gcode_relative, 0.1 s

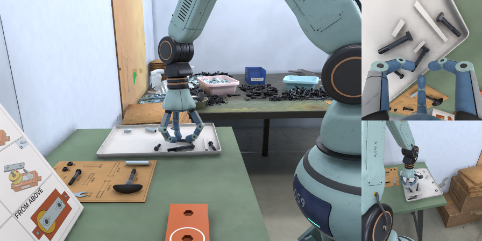R 297 -232 36, 0 12 -99, -5 99 12, 30, tips 0 -23 133, 20 12 133, -20 11 132. Base. Camera 416 561 351, -14 -94 -30, -99 16 -3

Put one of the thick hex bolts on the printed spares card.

G91 G1 X-0.5 Y-0.2 Z-0.1 A0.2 B0.1 C0.1 S30.4
